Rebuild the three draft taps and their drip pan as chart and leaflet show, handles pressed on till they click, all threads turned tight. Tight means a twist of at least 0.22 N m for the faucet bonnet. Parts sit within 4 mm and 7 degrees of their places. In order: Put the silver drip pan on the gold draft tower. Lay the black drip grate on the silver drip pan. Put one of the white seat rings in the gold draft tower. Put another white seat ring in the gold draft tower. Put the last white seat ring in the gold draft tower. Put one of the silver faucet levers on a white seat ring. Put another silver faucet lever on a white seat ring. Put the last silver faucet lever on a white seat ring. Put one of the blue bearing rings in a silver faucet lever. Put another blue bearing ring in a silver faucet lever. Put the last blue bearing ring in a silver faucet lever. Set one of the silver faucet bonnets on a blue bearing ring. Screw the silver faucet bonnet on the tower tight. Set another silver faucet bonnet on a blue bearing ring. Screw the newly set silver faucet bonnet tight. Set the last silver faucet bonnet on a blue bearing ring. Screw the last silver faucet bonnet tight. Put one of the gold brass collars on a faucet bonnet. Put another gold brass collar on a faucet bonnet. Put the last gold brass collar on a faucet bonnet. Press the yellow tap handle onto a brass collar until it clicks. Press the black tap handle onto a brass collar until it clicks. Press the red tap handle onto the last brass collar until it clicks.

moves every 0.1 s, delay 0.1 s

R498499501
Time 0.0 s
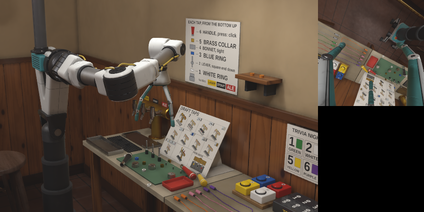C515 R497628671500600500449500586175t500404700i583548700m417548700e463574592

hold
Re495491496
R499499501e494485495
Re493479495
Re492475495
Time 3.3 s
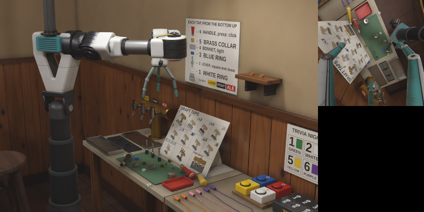C515 R498628783500600500410500544175t500404700i583548700m417548700e512558695

hold
hold
hold
hold
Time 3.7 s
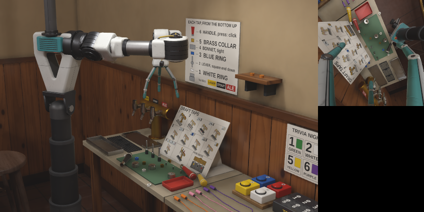C515 R499628782500600500410500544175t500404700i583548700m417548700e512559695

hold
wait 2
R497499500
R494500502501500502500
R489502504501499505500
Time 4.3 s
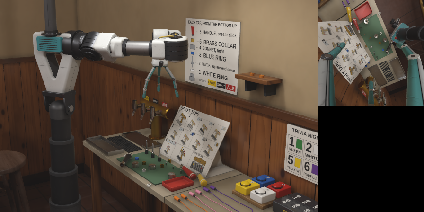C515 R498628783500600500410500544175t500404700i583548700m417548700e512559695

R482504507502499508500
R475506510503498512500
R467506514504498516500
R461506518506499519500
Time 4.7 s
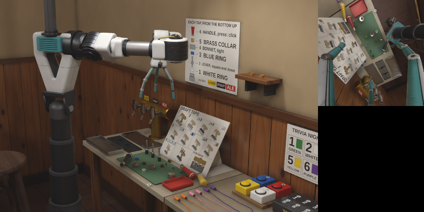C515 R493630785491600502410491543175t500404700i583548700m417548700e512560696

R456505522507500522500
R453503525508502525500
R451499529509504528500
R452496534509507531500
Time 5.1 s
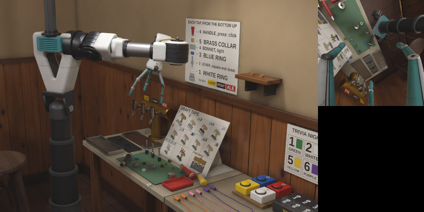C515 R478632792467594509415467541175t500404700i583548700m417548700e513563698

R456492539510510533500
R462490544510514533500
R472490549509519533500e500514503
R484492554508524533500e500513505
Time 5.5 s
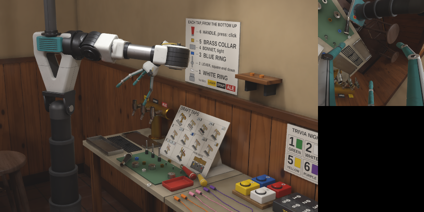C515 R460628806437574523438434543175t500404700i583548700m417548700e514569701

R498498559506528532500
R513506562505533529500
R527516563503537525500e498520505
R539525561501539520500e498518505
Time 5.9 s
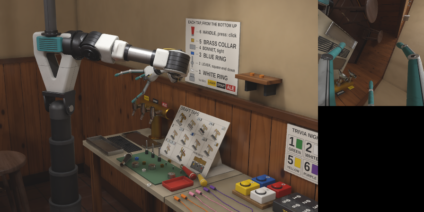C515 R457625828425545549482415550175t500404700i583548700m417548700e514576704

R547531557500540513500e498518507
R548533551498538506500e497520507
R544531543497535499500e497518506
R536525536495530494500e498515508
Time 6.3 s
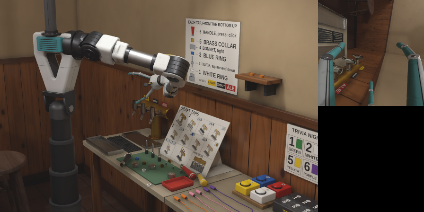C515 R474634850447532579521415548175t500404700i583548700m417548700e513583707

R528520528493525489500e499512510
R519516521490520486500e499512511
R512515513488515484500e499511511
R505516504484511485500e499511512
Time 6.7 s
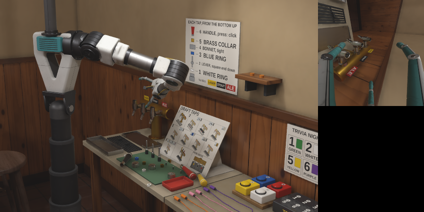C515 R487643862477541588528416547175t500404700i583548700m417548700e513588711

R499518495481508486500e500508513
R494521488478506489500e500508514
R490523481476504491500e501505515
R487523476474502495500e501505516
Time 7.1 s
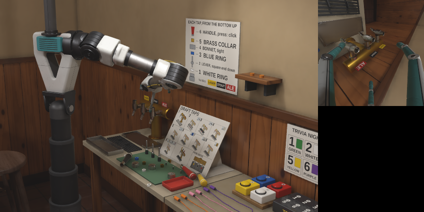C515 R490651861494561579520423560175t500404700i583548700m417548700e513591716

R485521472473502498500e501503517
R482519468472502501500e501503519
R480516466472502503500
R479512465473502504500
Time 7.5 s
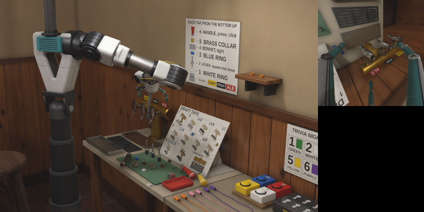C515 R486660851498582558520444580175t500404700i583548700m417548700e513593722

R478508464474502505500
R478504465475502505500
R480500466476502505500
R482496469479501504500
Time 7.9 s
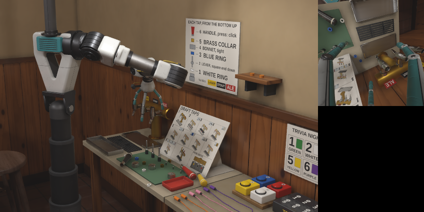C515 R479665837494595530525472593175t500404700i583548700m417548700e513594729

R484494472481500503500
R486493475484500502500
R488493479486499502500
R490494483489499502500
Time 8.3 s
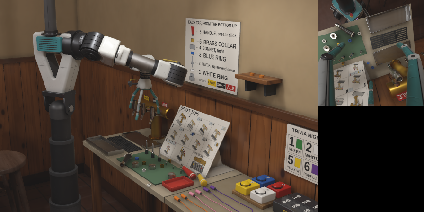C515 R473664825490599508526495596175t500404700i583548700m417548700e513593734

R493495488492499501500
R495496492
hold
R498498498499500500500
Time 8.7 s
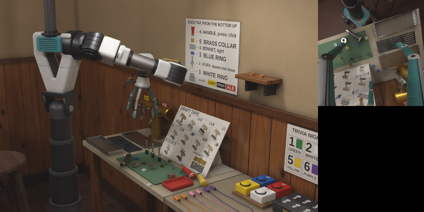C515 R471663820488599498525505597175t500404700i583548700m417548700e513593737

hold
hold
hold
hold
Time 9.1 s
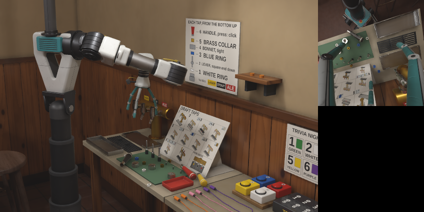C515 R470663819488599497525506597175t500404700i583548700m417548700e514593737

hold
R497498500
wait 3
R481513506501492498500t500503500i498499500m502499500
R464527514502485497500t500508500i493496500m507496500
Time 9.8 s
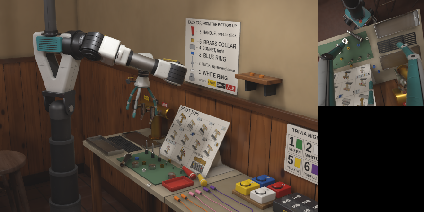C515 R470662819488599497525506597175t500404700i583548700m417548700e513593737

R451539520502479495500t500512500i490494500m510494500
R448541522502477495500t500511500i490494500m510494500
R447541521503477495500t500511500i490495500m510495500
R447541520503477495500t500511500i491495500m509495500
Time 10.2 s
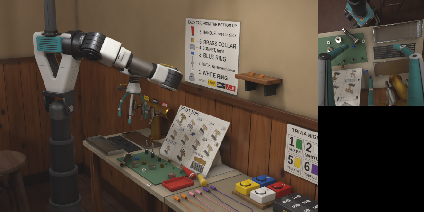C515 R457674825493600497505504600155t500416700i573542700m427542700e508603749

R448542520503477495500t500507501i491495502m509495502
R448542521504477495500t500500499i500499500m500499500
R448542521504477495500t500501500i499499500m501499500
R448541520504477495500t500513500i485492500m515491500
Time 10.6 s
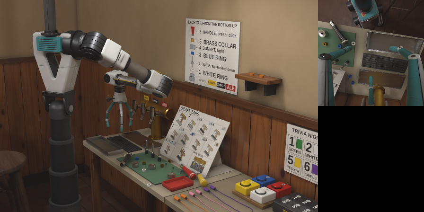C515 R440689833500600498477501597134t500426700i563537701m437537701e497614763

R448541520503477495500t500502500i501501499m500501499
R451539519503478495500t500504500i496498500m505498500
R465528514503484496500t500493500i508504499m492505499
R481514507502492498500
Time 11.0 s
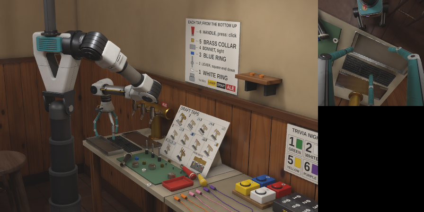C515 R423703840505600502452501588126t500430700i560535700m440535700e483622775

hold
hold
hold
hold
